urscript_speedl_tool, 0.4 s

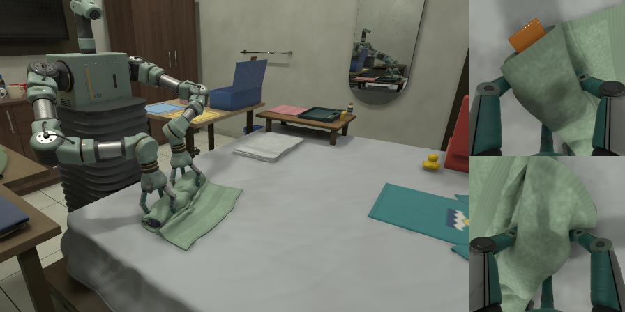R -264 573 921, 18 98 -7, -90 19 38, 76, tips 0 -50 147, 34 20 147, -42 26 147. L -203 574 1118, 15 99 -4, 96 -15 -24, 74, tips 0 51 146, 38 -24 146, -35 -20 147. Base. Camera 597, 0 37 93, 100 0 0

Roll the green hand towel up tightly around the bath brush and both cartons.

speedl(in_tool([0.001, 0.000, -0.001, 0.00, 0.00, 0.00]), a=5) # right
rq_move(164) # right
set_thumb([0.000, 0.020, -0.001]) # right
set_index([-0.006, -0.003, 0.000]) # right
set_middle([-0.012, 0.006, 0.000]) # right
speedl(in_tool([-0.001, 0.001, 0.000, 0.00, 0.00, 0.00]), a=5) # left
rq_move(178) # left
set_thumb([0.000, -0.030, 0.000]) # left
set_index([-0.008, 0.005, 0.002]) # left
set_middle([0.012, 0.007, 0.000]) # left
set_base([0.000, 0.000, 0.000])
